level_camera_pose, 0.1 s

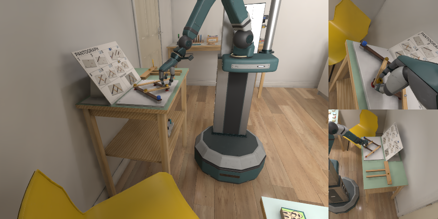R -8 320 940, -6 100 -2, -93 -6 -37, 11, tips 15 28 124, 17 64 126, 7 44 71. Base. Camera 1174, -3 46 89, 100 7 0
R498580485494600498407494463011t500500500i500500500m500500500 B500500500

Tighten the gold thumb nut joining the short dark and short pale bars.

R498580485494600498407494463005t487505500i512495500
